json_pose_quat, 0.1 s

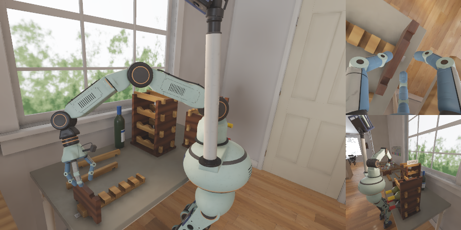R 358 451 155, -42 10 -90, 25 97 -1, 48, tips 0 -32 146, 27 16 147, -28 16 147. Base. Camera -223 899 663, 40 -87 -30, -90 -44 7
{"arm": {"position": [0.358, 0.451, 0.155], "rotation": [0.218, -0.121, -0.968, -0.024], "gripper": 0.048, "thumb": [0.000, -0.032, 0.146], "index": [0.027, 0.016, 0.147], "middle": [-0.028, 0.016, 0.147]}, "base": [0.000, 0.000, 0.000]}

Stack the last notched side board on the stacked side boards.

{"arm": {"position": [0.359, 0.450, 0.130], "rotation": [0.214, -0.125, -0.968, -0.029]}}
